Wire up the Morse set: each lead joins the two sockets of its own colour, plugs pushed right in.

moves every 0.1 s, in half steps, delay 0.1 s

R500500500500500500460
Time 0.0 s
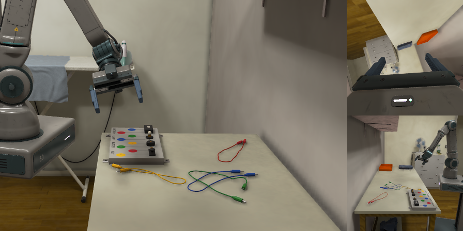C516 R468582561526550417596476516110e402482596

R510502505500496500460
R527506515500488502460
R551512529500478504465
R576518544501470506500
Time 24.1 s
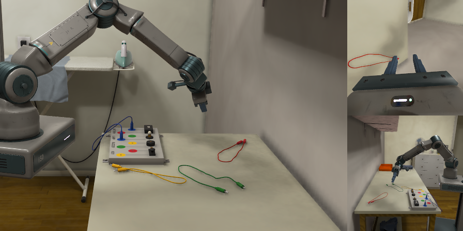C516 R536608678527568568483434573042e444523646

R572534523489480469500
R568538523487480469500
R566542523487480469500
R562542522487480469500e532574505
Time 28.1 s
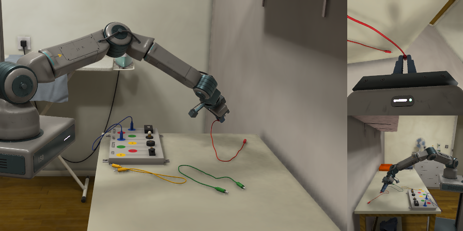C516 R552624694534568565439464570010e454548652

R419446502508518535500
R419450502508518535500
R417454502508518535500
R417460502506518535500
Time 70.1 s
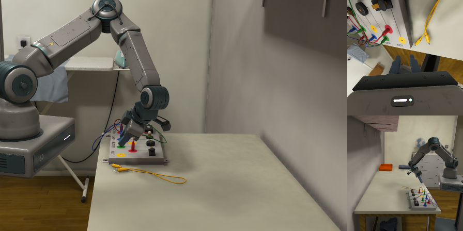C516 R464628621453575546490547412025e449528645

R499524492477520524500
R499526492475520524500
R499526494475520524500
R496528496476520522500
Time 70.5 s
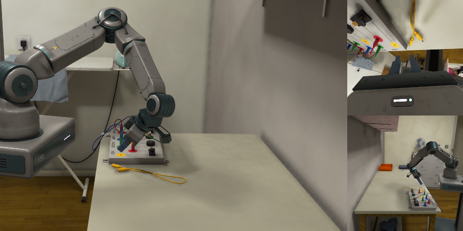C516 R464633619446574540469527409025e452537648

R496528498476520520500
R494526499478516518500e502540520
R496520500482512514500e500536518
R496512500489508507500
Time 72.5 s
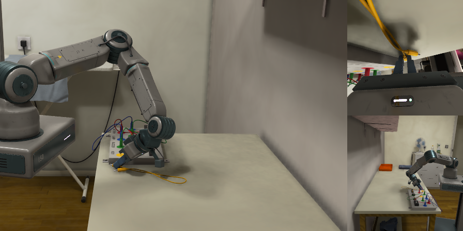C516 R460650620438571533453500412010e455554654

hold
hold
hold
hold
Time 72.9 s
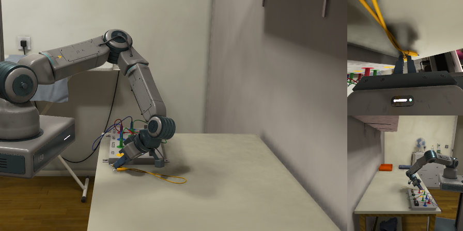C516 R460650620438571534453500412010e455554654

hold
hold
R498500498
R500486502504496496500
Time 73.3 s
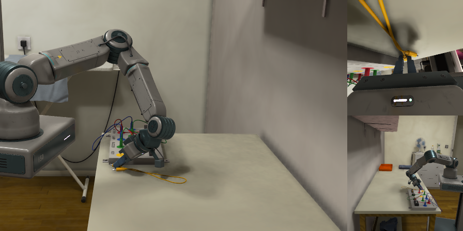C516 R460650620438571534453500412010e455554654

R501468506511490493500
R503446512519484490500
R504430519524478486500e476438498
R506426523526476485500
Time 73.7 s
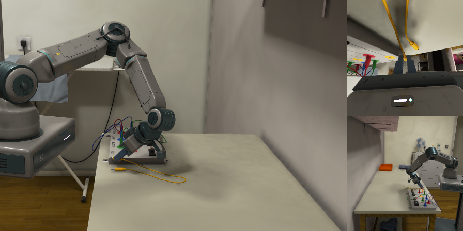C516 R461642622439571535461512409010e453548654

R506430523528476485500
R508436523528476485500
R507440525526476485500
R505444527526476483500
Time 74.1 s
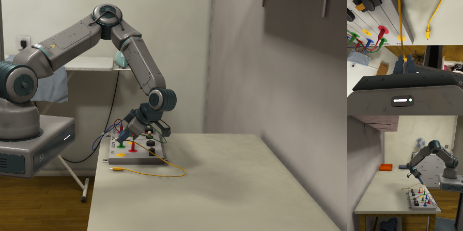C516 R462627627441571538481534408010e447533652

R506448525526476483500
R507452525526476483500
R507456527526476483500e475462489
R507460529526476483500
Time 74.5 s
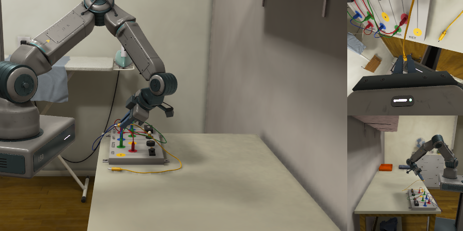C516 R463616633443571542503552415010e441522648

R507464529524476482500
R507468527524476480500
R507472527524478480500
R507476527524478480500
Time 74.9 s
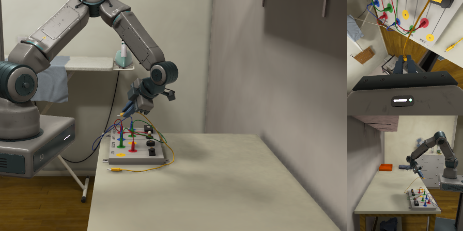C516 R465609639445571544526565428010e436515645

R507480527524476480500
R507484529524476478500
R507488527524476478500
R507492527522476478500
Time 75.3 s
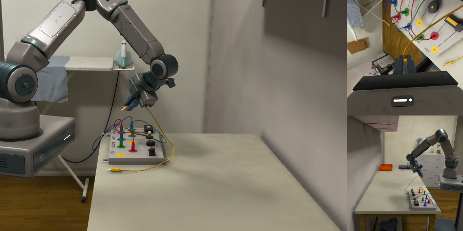C516 R466604645448571548547570447010e433510642

R507498527522478478500
R505502527522478478500
R506504523522476478500
R508508523522476478500e500502502
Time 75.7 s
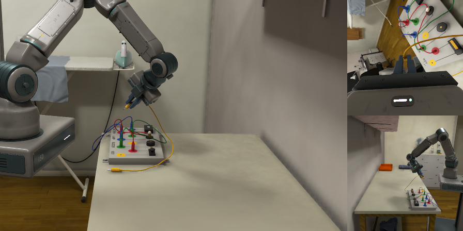C516 R467604651451571551566568469010e432507640

R508512523521478476500
R506516523521478476500
R504518521521476476500
R506524519521476476500
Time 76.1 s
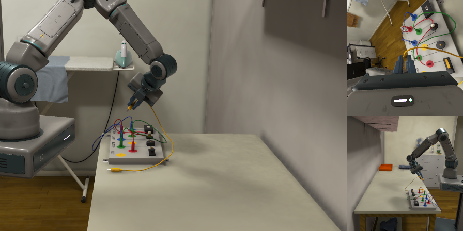C516 R469607656454571553581559492010e432508640

R506528521521476476500
R504532517521478476500
R505534515519478476500
R505538515519476476500
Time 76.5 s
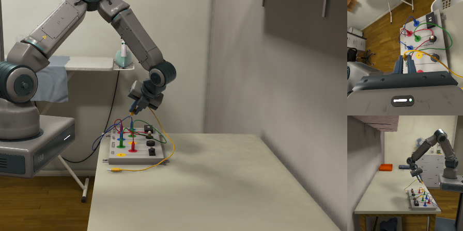C516 R470613660457570556589543515010e435510641

R505542515519476474500
R503546510519478474500e519524512
R501550508519478474500
R501554506519476474500
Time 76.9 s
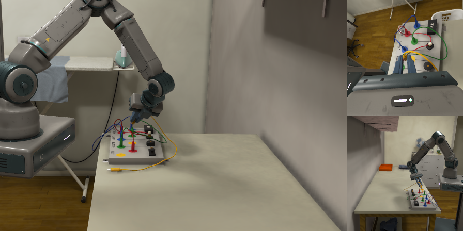C516 R471623662460570559591522536010e439514642

R504556504517478474500
R502546502512482479500
R500532502508488485500
R500516500505494492500
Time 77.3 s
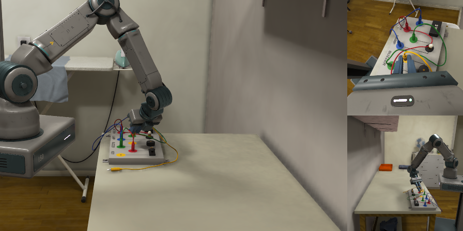C516 R471633663462570560586503551010e444521643

hold
hold
hold
R495506510
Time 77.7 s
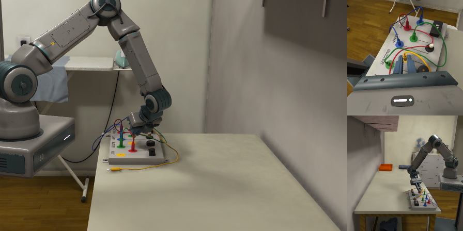C516 R471635663463570561585500552010e445522643

R490512517
R490512515
R497508506
R500508500
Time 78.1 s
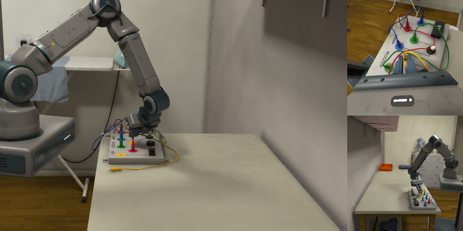C516 R469637666463570561585500552010e445523645

R500508498
R500510500
R500510500
hold
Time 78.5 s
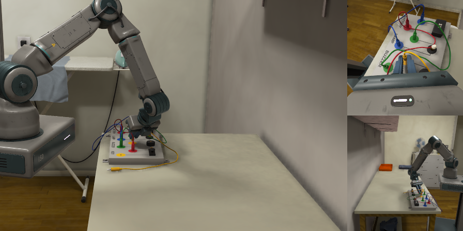C516 R470639666463570561585500552010e446524645

hold
hold
R500514500
R500526500e507522513
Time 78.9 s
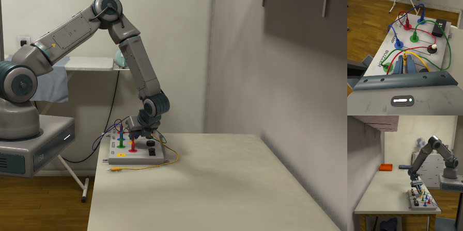C516 R470639666463570561585500552010e446525645

R500532502
R498532502
R498530504
R498528504
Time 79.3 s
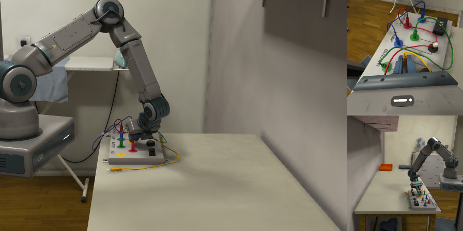C516 R470641666462569562585499552010e448528646

R500518502
R500508502
R500506500
hold
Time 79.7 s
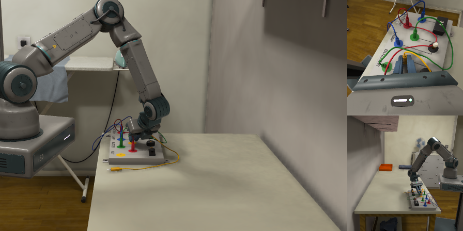C516 R470641666462569561585500552010e448527646

hold
R500502500498500498515
R500496498
R507474489492506503500
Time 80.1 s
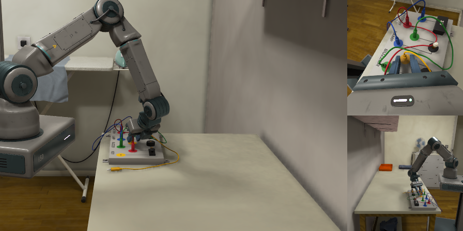C516 R470641666463570561585500552025e447527646

R515452475485512507500
R518432464477518508500
R521420454473522509517e451440487
R519420452471524511500e451446489
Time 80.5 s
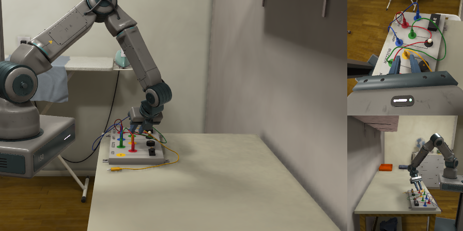C516 R473630660466576555590510542040e442519644

R515428451471524513500e457456490
R511438453471524513500e461464492
R509446455471524511500e466472495
R506454456471524511500e472480499
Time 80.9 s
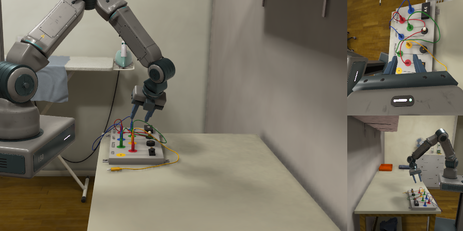C516 R476615650468584544595525521042e433509642

R504462458471524511500
R502470458471524513500
R498478460471524513500
R496486461471524511500
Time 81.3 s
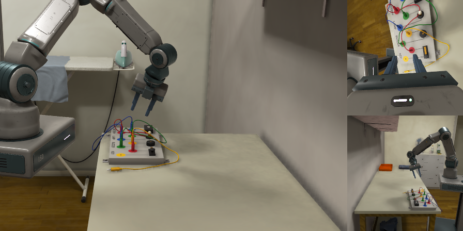C516 R477607640468589531594535497042e427505642

R494492463473524511500
R494498463473524511500
R492504463471524511500
R489510467471524511500
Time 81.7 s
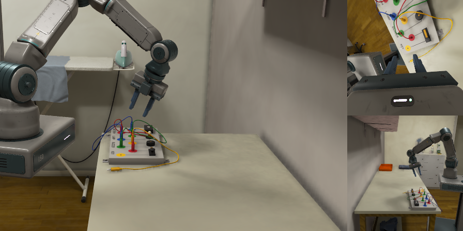C516 R476606632465592518588539472042e425507645

R487514469471524513500
R487520469471524513500
R485526470471524511500
R483530472471524511500
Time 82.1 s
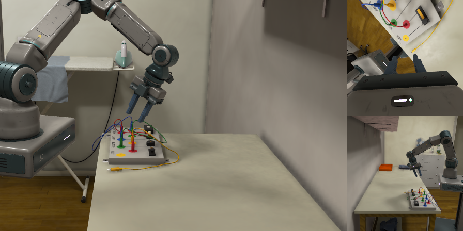C516 R473610625459591505577538449042e427513651

R485534474471524511500
R484540476471524511500
R482542478471524511500
R482546480473524511500
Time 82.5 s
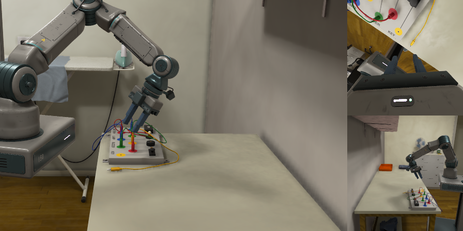C516 R470617620452587494563530428042e430523658

R484548482473524511500
R484552484471524513500
R483554486471524511500
R485558488473524511500
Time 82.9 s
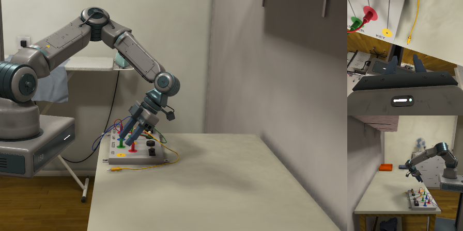C516 R466628616442580485546517413042e434537664

R485558488473524511500
R487550493475520509500
R490540497481516506500
R494524497490508503500
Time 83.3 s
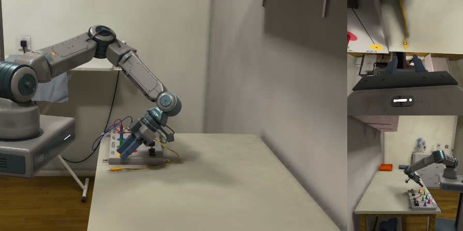C516 R463640614434572481530502405042e439552668

hold
R500498500500500500500
R500498500
R500502500500500500484
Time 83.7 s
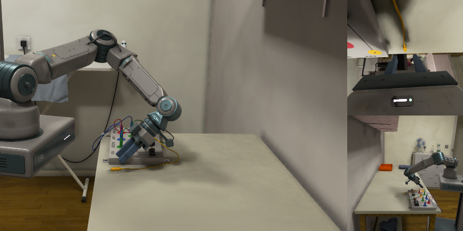C516 R463642614433571480528500404042e440556668

R494516497
R490528497
R488532497e502524504
R490528497e500520504
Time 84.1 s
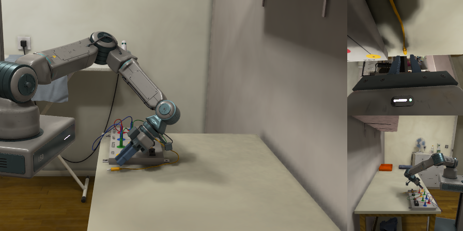C516 R461646614433571480528500404026e440558668

R494520497e502518502
R496514498
R498510500
R498506500
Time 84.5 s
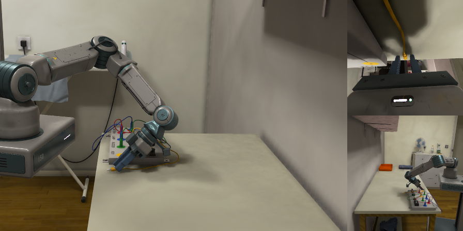C516 R460650613433571480528500404026e440562669

hold
R500500500500500500474
hold
hold
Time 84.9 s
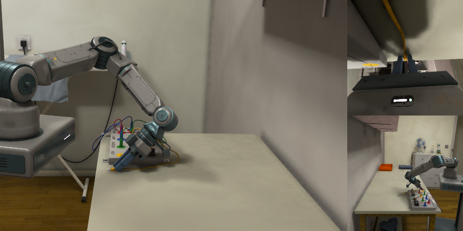C516 R460650614433571480528500404011e440562669

hold
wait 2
R500488500506496497500
R502476500513490491500
R504462500520486484500
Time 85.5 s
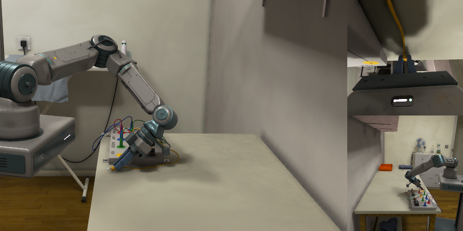C516 R460649614434573481530502405010e440561669

R504454504524482480500
R503452506526480479500
R503456506526480479500
R503462508526480481500
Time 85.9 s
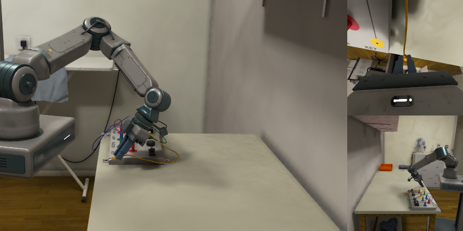C516 R461639615448585487544514411010e435545668

R503464508526480481500
R505468511526480479500
R503472512526480479500
R503476512526480479500
